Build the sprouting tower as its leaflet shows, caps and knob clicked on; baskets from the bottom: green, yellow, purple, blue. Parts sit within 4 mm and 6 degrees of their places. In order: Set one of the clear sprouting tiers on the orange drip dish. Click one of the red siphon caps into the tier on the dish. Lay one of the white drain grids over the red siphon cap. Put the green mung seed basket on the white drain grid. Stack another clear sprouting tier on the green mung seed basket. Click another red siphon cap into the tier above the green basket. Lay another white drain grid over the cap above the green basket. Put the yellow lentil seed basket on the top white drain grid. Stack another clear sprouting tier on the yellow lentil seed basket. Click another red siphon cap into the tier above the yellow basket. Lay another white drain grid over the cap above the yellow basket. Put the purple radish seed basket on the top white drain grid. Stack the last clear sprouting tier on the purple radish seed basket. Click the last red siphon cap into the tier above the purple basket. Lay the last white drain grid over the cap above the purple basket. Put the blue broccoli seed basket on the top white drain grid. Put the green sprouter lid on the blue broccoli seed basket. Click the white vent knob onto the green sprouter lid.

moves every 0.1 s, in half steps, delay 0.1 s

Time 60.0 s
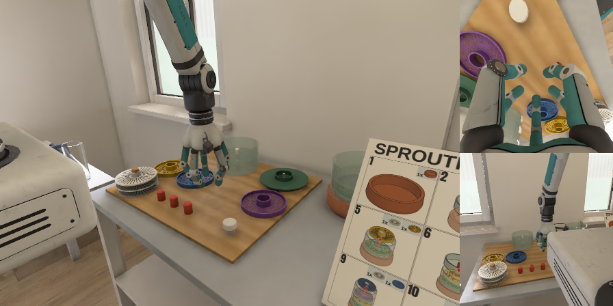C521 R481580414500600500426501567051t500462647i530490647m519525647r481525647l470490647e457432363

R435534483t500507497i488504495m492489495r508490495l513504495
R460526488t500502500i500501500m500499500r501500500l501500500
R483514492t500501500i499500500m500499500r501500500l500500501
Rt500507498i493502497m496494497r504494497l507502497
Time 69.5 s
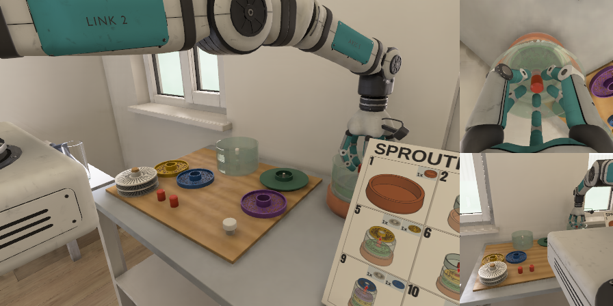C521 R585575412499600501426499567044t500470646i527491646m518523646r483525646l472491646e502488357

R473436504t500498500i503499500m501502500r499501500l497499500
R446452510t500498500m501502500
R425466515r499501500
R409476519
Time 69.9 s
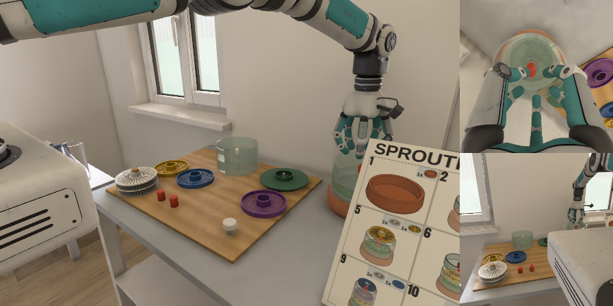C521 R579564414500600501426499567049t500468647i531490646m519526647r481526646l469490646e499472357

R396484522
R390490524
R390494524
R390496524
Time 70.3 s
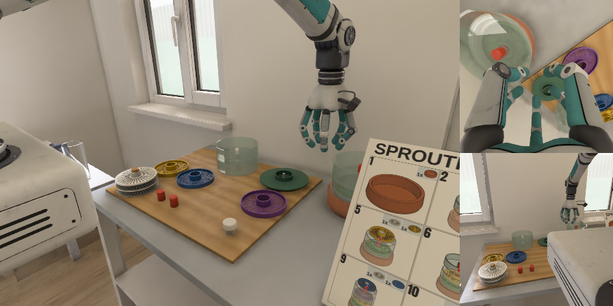C521 R558560419500600501426499567050t500467647i532490646m520527647r481527647l468490646e488453359

R392498523
R392500523
R392504523
R390504524
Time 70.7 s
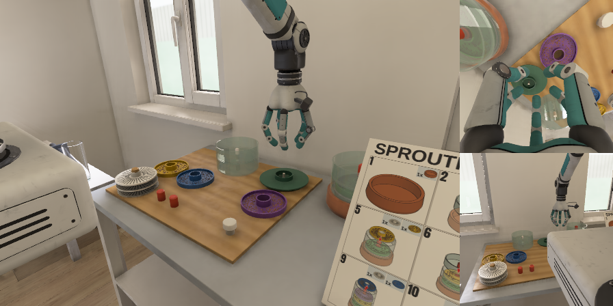C521 R535560424500600501426499567050t500467647i532490646m520527647r481527647l468490646e476442361

R390506524
R392506523
R392506523500500500500
R392508523
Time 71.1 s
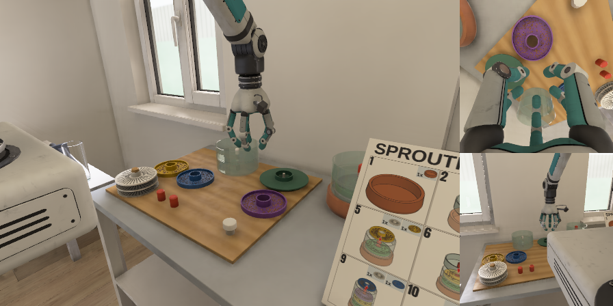C521 R512562430500600501426500567050t500467647i532490646m520527647r481527647l468490646e466437363

R392510523
R395510523
R393510524
R392512523
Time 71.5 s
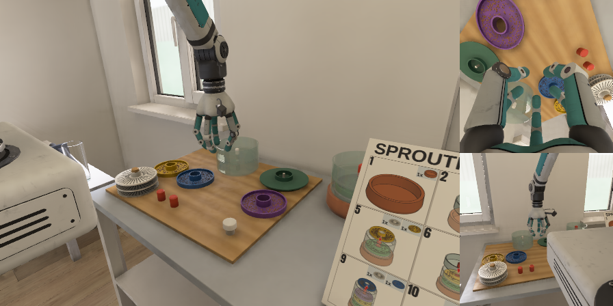C521 R488564436501600500426500567050t500467647i532490646m520527647r481527647l468490646e455434366

R392512523
R394512522
R394514522
R394516522
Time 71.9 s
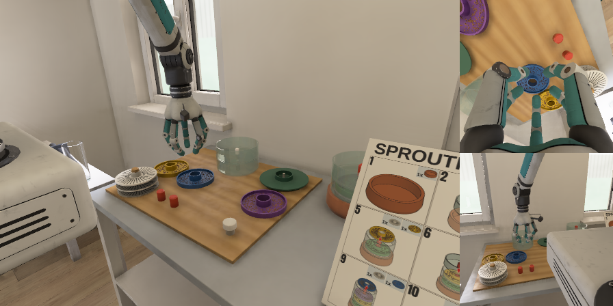C521 R465567441500600500426500567050t500467647i532490646m520527647r481527647l468490646e445434370

R392516523
R393516524
R395518523
R400522520498500501500
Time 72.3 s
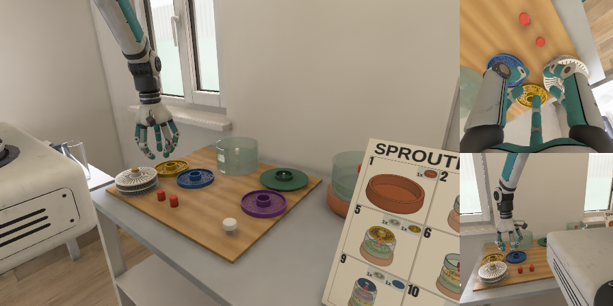C521 R442571447500600500426500567050t500467647i532490646m520527647r481527647l468490646e435436374

R409524519
R434522513
R461516507
R484508501
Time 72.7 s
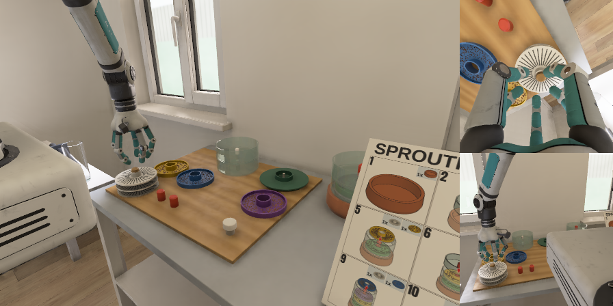C521 R423577451501600499426501567050t500467647i532490646m520527647r481527647l468490646e426442379

hold
hold
hold
hold
hold
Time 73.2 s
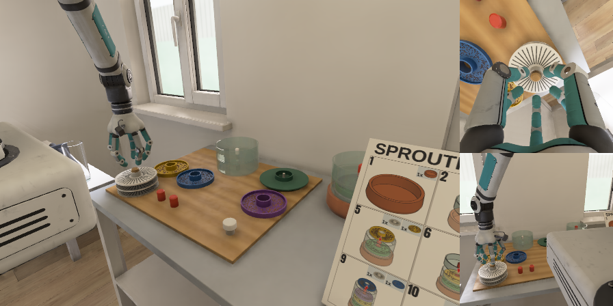C521 R421578452500600499426500567050t500467647i532490646m520527647r481527647l468490646e425443380

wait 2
R503508498t500503500i497501500m498497500r502497500l503501500
R503520498t500503499i497501499m498497499r502497499l503501499
R502536496t500506497i493503497m495493497r505493497l508502497
R501546497t500502500i499501500m499499500r501499500l501500500
R501540497t500504501i497501501m498497501r502497501l503501501
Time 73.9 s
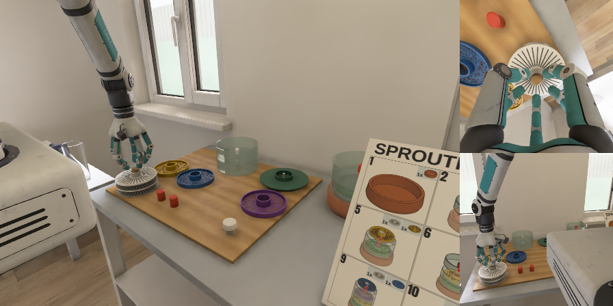C521 R421582452500600499426500567043t500470646i528491645m518524646r483523646l471491645e425445382

R501524497t500507502i495501502m497496502r503496502l504502502
R501510497t500510501i491503501m494493501r505492501l509503501
Rt500511500i489503500m493491500r507491500l511504500
Rt500503500i493502500m498497500r500499500l508502500
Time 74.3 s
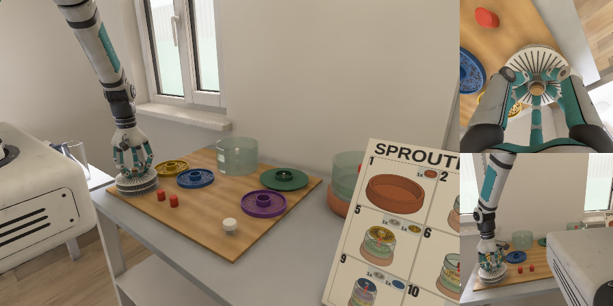C521 R421589452500600499426500567031t500478647i524492647m514520647r486519647l476492647e425449384

Rt500504497i497501497m497495496r504495496l503501497
R501498497t500507495i493502494m493491493r507491493l507502494
R499484498
R499462498m494493495
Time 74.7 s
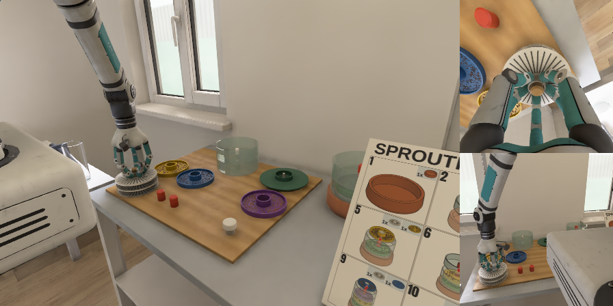C521 R421589452500600499426500567028t500479647i521493646m514518647r487518647l479493646e425449384

R501436497i494503497l506502497
R507418495
R529422490
R559436484
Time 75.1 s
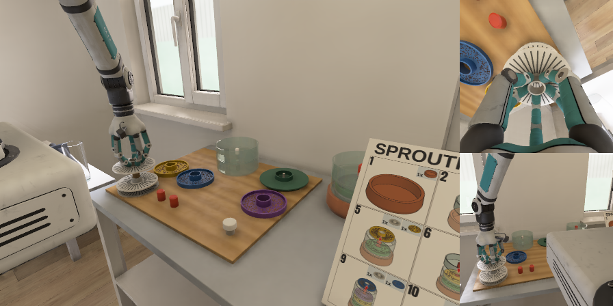C521 R422577451500600500426500567028t500479647i520493646m514518646r487518647l479493646e425442379

R585454479500500500500
R600464476
R607472473
R609476472
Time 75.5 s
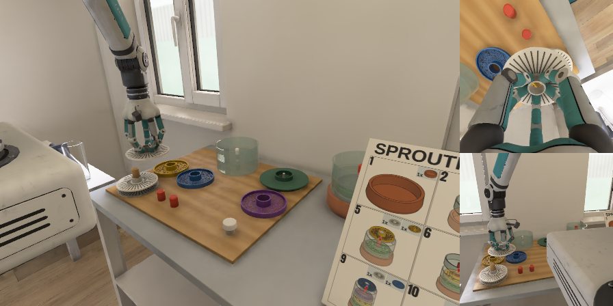C521 R438567448500600500426500567028t500479647i520493646m514518646r487518647l479493646e433435373

R608482470
R609484472
R611486471
R611488471
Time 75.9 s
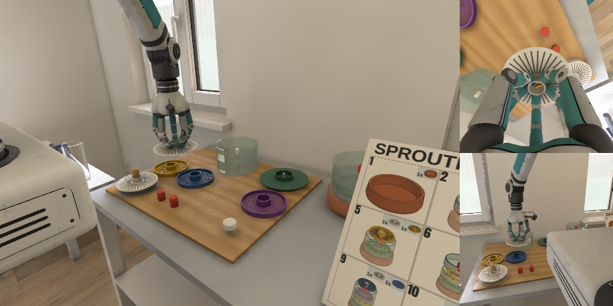C521 R462563442500600500426500567028t500479647i520493646m514518646r487518647l479493646e443432368

R609490472
R609490472
R609492472
R612492472
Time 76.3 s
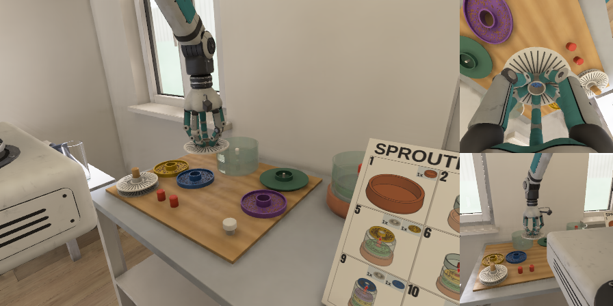C521 R485561436499600500426500567028t500479647i520493646m514518646r487518647l479493646e454432365

R611494471
R609496472
R609496472t500508496i495502498m493494496
R612496472
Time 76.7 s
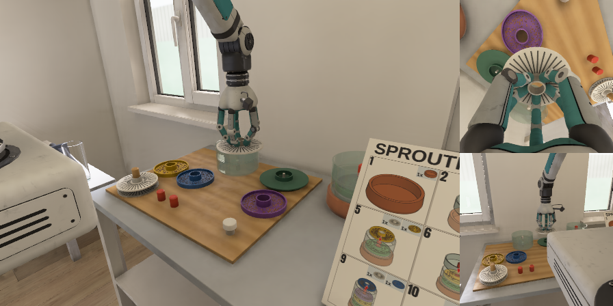C521 R509560430499600500426500567028t500479647i520493646m514518646r487518647l479493646e464436363

R611496471
R609498472
R609500472
R611500471
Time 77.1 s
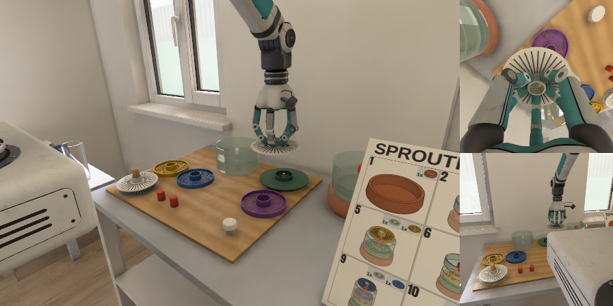C521 R533560425500600500426500567028t500479647i521493646m513518646r487518647l479493646e476442361

R611502471
R609502472r508492495
R609504472
R607506473
